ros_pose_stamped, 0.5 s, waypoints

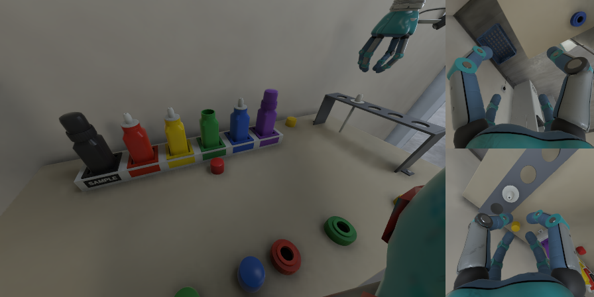R 294 -725 256, 2 -1 -100, 27 96 -1, 31, tips 0 -23 123, 22 0 123, 0 22 123, -22 0 123. L 349 327 326, -1 1 -100, 0 -100 -1, 100, tips 0 57 123, 57 0 123, 0 -57 123, -57 0 123. Base. Head -36 38. Camera 146 -51 340, 64 -46 -62, -59 -81 0
right_pose: {position: {x: 0.2936, y: -0.7245, z: 0.2558}, orientation: {x: 0.139, y: 0.990, z: -0.006, w: 0.011}}
right_gripper: {position: 0.0312}
right_thumb: {thumb_x: 0.0000, thumb_y: -0.0226, thumb_z: 0.1233}
right_index: {index_x: 0.0225, index_y: 0.0000, index_z: 0.1230}
right_middle: {middle_x: 0.0000, middle_y: 0.0219, middle_z: 0.1233}
right_ring: {ring_x: -0.0222, ring_y: 0.0000, ring_z: 0.1232}
left_pose: {position: {x: 0.3488, y: 0.3271, z: 0.3259}, orientation: {x: -1.000, y: 0.000, z: 0.004, w: 0.004}}
left_gripper: {position: 0.1001}
left_thumb: {thumb_x: 0.0000, thumb_y: 0.0567, thumb_z: 0.1231}
left_index: {index_x: 0.0568, index_y: 0.0000, index_z: 0.1232}
left_middle: {middle_x: 0.0000, middle_y: -0.0567, middle_z: 0.1232}
left_ring: {ring_x: -0.0568, ring_y: 0.0000, ring_z: 0.1232}
base: {forward: 0.0000, left: 0.0000, turn_left: 0.000}
head: {pan: -0.627, tilt: 0.664}

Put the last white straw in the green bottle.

right_pose: {position: {x: 0.2821, y: -0.7540, z: 0.1961}, orientation: {x: 0.136, y: 0.990, z: -0.005, w: 0.022}}
right_gripper: {position: 0.0322}
right_thumb: {thumb_x: 0.0000, thumb_y: -0.0224, thumb_z: 0.1233}
right_index: {index_x: 0.0233, index_y: 0.0000, index_z: 0.1232}
right_middle: {middle_x: 0.0000, middle_y: 0.0224, middle_z: 0.1234}
right_ring: {ring_x: -0.0220, ring_y: 0.0000, ring_z: 0.1234}
left_pose: {position: {x: 0.3489, y: 0.3270, z: 0.3259}, orientation: {x: -1.000, y: 0.000, z: 0.001, w: 0.000}}
left_gripper: {position: 0.1004}
left_thumb: {thumb_x: 0.0000, thumb_y: 0.0569, thumb_z: 0.1231}
left_index: {index_x: 0.0571, index_y: 0.0000, index_z: 0.1226}
left_middle: {middle_x: 0.0000, middle_y: -0.0571, middle_z: 0.1226}
left_ring: {ring_x: -0.0571, ring_y: 0.0000, ring_z: 0.1226}
head: {pan: -0.626, tilt: 0.661}
